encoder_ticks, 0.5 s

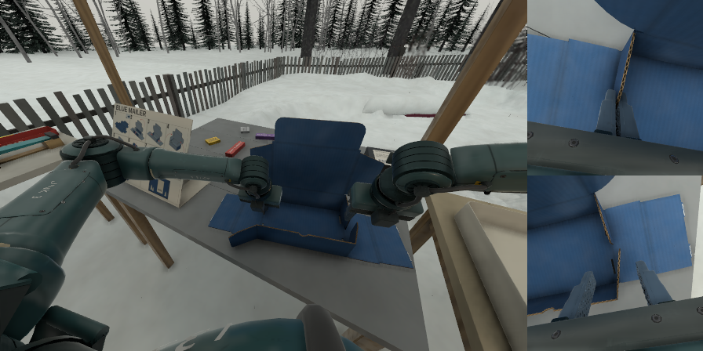R joints 121 39 -120 123 -96 66 -99, 437 -141 124, 35 0 -94, 3 -100 1, 55. L joints 86 37 -97 111 -119 77 -101, 486 115 43, 39 -1 -92, 0 -100 1, 2. Torso joints 300. Base. Head 14 37. Camera 112 21 461, 77 20 -61, 25 -97 0
3425,2491,681,3444,958,2796,925,55,3026,2466,948,3315,693,2926,902,2,300,0,0,2048,2211,2474

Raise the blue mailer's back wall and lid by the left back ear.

3339,2476,633,3457,785,2748,1020,45,3019,2466,945,3306,696,2919,896,0,299,0,0,2048,2211,2474
